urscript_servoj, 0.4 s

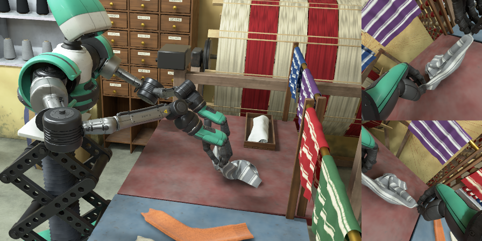R joints 87 67 -80 108 51 -53 47, 603 -261 924, 19 1 -98, 98 8 19, 0, tips 15 43 122, 21 57 125, 4 57 124, -13 53 122, -28 55 109. L joints 65 8 -57 88 17 -81 48, 601 -64 895, 14 -2 -99, -97 17 -14, 0, tips 15 -41 122, 21 -56 125, 4 -57 124, -12 -54 122, -28 -56 109. Torso joints 211. Base. Camera 563 -1357 1513, -7 92 -39, 100 9 3
servoj([1.5113, 1.1633, -1.3931, 1.8813, 0.8984, -0.9315, 0.8274]) # right
rq_move(255) # right
set_thumb([0.015, 0.043, 0.122]) # right
set_index([0.021, 0.057, 0.125]) # right
set_middle([0.004, 0.057, 0.124]) # right
set_ring([-0.013, 0.053, 0.122]) # right
set_little([-0.028, 0.055, 0.109]) # right
servoj([1.1301, 0.1430, -0.9948, 1.5373, 0.2967, -1.4221, 0.8358]) # left
rq_move(254) # left
set_thumb([0.015, -0.041, 0.122]) # left
set_index([0.021, -0.056, 0.125]) # left
set_middle([0.004, -0.057, 0.124]) # left
set_ring([-0.012, -0.054, 0.122]) # left
set_little([-0.028, -0.056, 0.109]) # left
set_torso([0.211])
set_base([0.000, 0.000, 0.0000])

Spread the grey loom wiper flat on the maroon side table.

servoj([1.5499, 1.1718, -1.3374, 1.9656, 0.8199, -1.0434, 0.9528]) # right
set_thumb([0.016, 0.047, 0.120]) # right
set_index([0.021, 0.052, 0.124]) # right
set_ring([-0.013, 0.054, 0.122]) # right
set_little([-0.027, 0.056, 0.109]) # right
servoj([1.1868, 0.1427, -0.9591, 1.5883, 0.2452, -1.5011, 0.8751]) # left
set_thumb([0.016, -0.047, 0.121]) # left
set_index([0.020, -0.052, 0.124]) # left
set_middle([0.004, -0.056, 0.124]) # left
set_ring([-0.012, -0.053, 0.122]) # left
set_little([-0.027, -0.055, 0.109]) # left
set_base([0.000, 0.000, 0.0001])
